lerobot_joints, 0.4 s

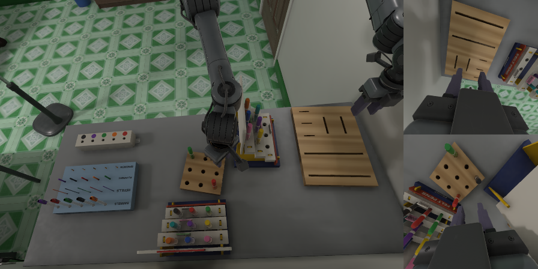R joints -8 -3 -9 87 23 -78 122, 366 -199 190, 0 -1 -100, -69 72 -1, 32. L joints -29 0 -1 114 10 -85 -10, 260 250 253, 0 0 -100, 0 -100 0, 39. Torso joints 755. Base. Camera 617 -210 838, -47 -7 -88, 3 99 -10
{"right_j1.pos": -8.0, "right_j2.pos": -2.7, "right_j3.pos": -9.2, "right_j4.pos": 86.5, "right_j5.pos": 23.1, "right_j6.pos": -78.4, "right_j7.pos": 122.1, "right_grip.pos": 34, "left_j1.pos": -28.8, "left_j2.pos": -0.4, "left_j3.pos": -1.3, "left_j4.pos": 113.6, "left_j5.pos": 10.4, "left_j6.pos": -84.8, "left_j7.pos": -9.5, "left_grip.pos": 42, "t1.pos": 754.8, "forward.pos": 0.0, "left.pos": 0.0, "turn_left.pos": 0.0}

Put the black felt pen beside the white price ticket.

{"right_j1.pos": -13.9, "right_j2.pos": -6.4, "right_j3.pos": -2.8, "right_j4.pos": 84.5, "right_j5.pos": 20.0, "right_j6.pos": -69.9, "right_j7.pos": 120.4, "right_grip.pos": 34, "left_j1.pos": -28.7, "left_j2.pos": -0.4, "left_j3.pos": -1.3, "left_j4.pos": 113.5, "left_j5.pos": 10.4, "left_j6.pos": -84.8, "left_j7.pos": -9.5, "left_grip.pos": 42, "t1.pos": 754.8, "forward.pos": 0.0, "left.pos": -0.1, "turn_left.pos": 0.0}
